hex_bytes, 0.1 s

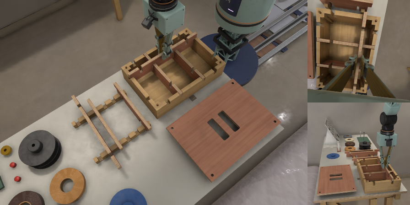R 9 737 600, 0 100 0, -59 0 81, 11. Camera 1659, -4 89 45, 100 4 0

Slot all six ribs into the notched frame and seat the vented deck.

8047FF821800800800FFE
